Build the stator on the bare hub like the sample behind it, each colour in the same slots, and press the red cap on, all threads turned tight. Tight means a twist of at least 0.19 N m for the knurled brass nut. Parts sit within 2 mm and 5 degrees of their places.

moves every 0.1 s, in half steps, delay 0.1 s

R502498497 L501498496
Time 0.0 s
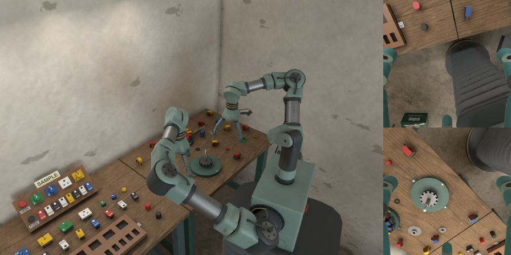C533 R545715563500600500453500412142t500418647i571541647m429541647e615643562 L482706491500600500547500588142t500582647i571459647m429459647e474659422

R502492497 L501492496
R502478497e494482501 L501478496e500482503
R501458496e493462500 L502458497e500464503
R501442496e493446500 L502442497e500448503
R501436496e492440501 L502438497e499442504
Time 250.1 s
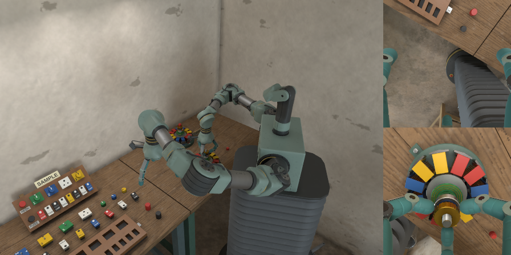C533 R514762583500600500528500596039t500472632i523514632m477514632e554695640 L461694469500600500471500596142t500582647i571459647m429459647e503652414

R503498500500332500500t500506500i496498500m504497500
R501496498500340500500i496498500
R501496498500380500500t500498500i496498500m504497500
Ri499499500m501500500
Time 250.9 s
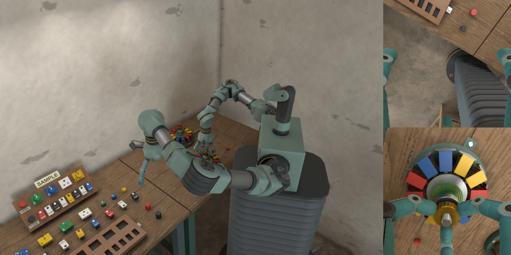C533 R514762583500600500429500571029t500476632i519512632m480510632e553688639 L461694469500600500471500596142t500582647i571459647m429459647e503652414

R501496498500508500500t500508496i489493493m512494493
R501496498500546500500t500515491i480488484m521489484
R501496498500592500500t500523484i472483472m529484472
R501496498500630500500i471483472
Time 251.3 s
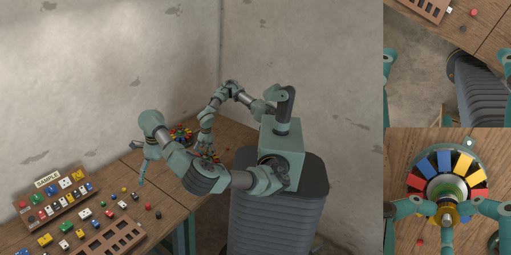C533 R514762583500600500436500577028t500477632i519511632m482511632e553688639 L461694469500600500471500596142t500582647i571459647m429459647e503652414

R501496498500652500500
R500496497502660501500t500523483i469485471
R500496497502662501500
R498496499502662501500
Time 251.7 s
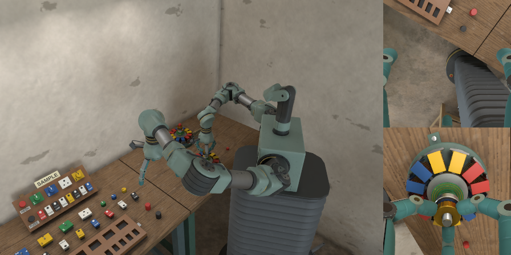C533 R515762583500600500507500600028t500478632i520510632m483512632e554693640 L461694469500600500471500596142t500582647i571459647m429459647e503652414

R498496499500662500500
R498496499500664500500
R499496502500664500500m526481472
R499496502500664500500
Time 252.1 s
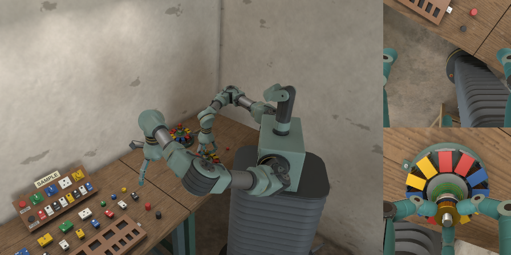C533 R514762582500600500580500561027t500478632i520510632m483512632e554698640 L461694469500600500471500596142t500582647i571459647m429459647e503652414

R499496502500662500500
R499498502500662500500
R499498502500662500500i468486471
R500498503500664500500
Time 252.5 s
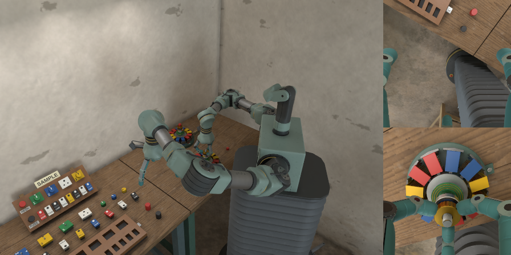C533 R514762582500600500598500481027t500478632i520510632m483512632e555704640 L461694469500600500471500596142t500582647i571459647m429459647e503652414

R502498501500664500500
R502498501500664500500
R502498501500658500500
R502498501500638500500
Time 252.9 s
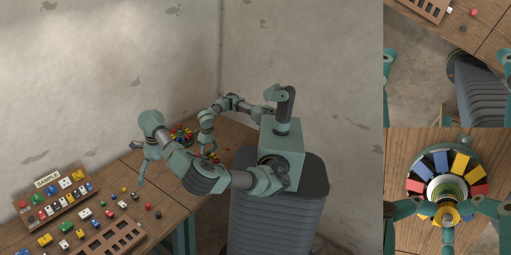C533 R514762582500600500550500413028t500478632i520510632m483512632e555710639 L461694469500600500471500596142t500582647i571459647m429459647e503652414

R502498501500616500500
R503496500500598500500
R503496500500588500500t500519486i470489476m523481477
R503496500500582500500t500516489i473491481m519483482
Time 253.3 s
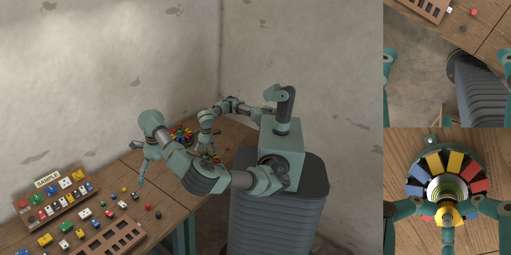C533 R514762583500600500489500401027t500478632i520510632m483512632e555715638 L461694469500600500471500596142t500582647i571459647m429459647e503652414

R503496500500580500500i474492481
R503498500500580500500
R502498501500582500500t500517488i473490480m522483480
R502498501500582500500t500518487i473490479m523483479
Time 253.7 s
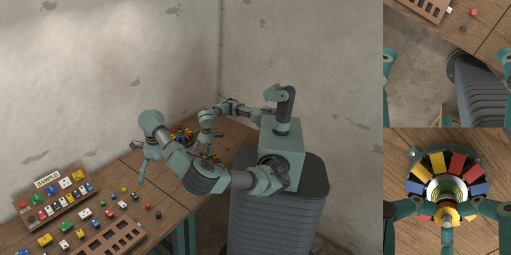C533 R514762583500600500449500414028t500478632i519511632m481511632e555718637 L461694469500600500471500596142t500582647i571459647m429459647e503652414

R502496501500582500500i473489478m523483478
R503496500500582500500t500520485i470488475m525482475
R503496500500578500500t500522483i468487471m527480472
R503498500500498500500
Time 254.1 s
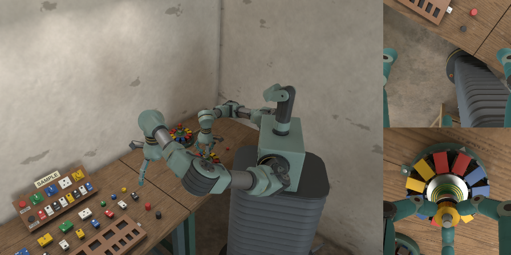C533 R514762583500600500418500443027t500478632i520510632m483512632e555722636 L461694469500600500471500596142t500582647i571459647m429459647e503652414

hold
Ri467489471
hold
Rm529480470
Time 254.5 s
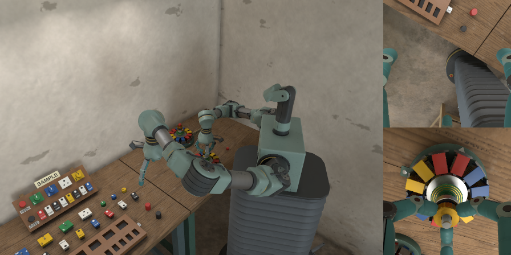C533 R514762582500600500420500440028t500478632i517512632m480511632e555722636 L461694469500600500471500596142t500582647i571459647m429459647e503652414

hold
R499498504500516500500
R499496504500538500500m529481471
R499496504500544500500
